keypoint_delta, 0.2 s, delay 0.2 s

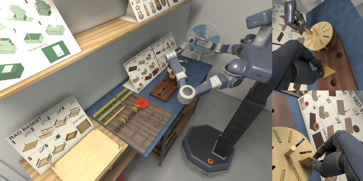R 351 817 1301, -6 100 -1, -98 -6 -21, 0, tips 15 38 124, 17 54 126, 6 44 69, -10 41 61, -21 40 56. L 281 752 1034, 0 100 0, -39 0 -92, 0, tips 15 -39 125, 16 -55 126, 7 -44 68, -10 -41 61, -22 -40 55. Base. Camera 990, -2 67 74, 100 2 0

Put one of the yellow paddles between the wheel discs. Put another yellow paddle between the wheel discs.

R499521499t501505499i501495498m500500501r500500500l501500500 L500500500t500493498i501507498m500500501r500501501l500500500 B500500500
